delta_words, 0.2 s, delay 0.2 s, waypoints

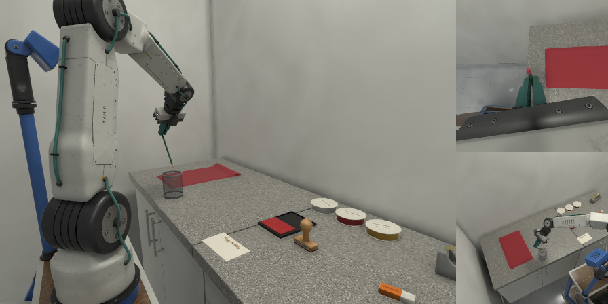R -272 139 1130, -45 74 49, 73 0 68, 7. Camera 402, -1 20 98, 100 3 0

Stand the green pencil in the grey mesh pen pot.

R right 6 down 43 near 7 tipaway 0 close 3
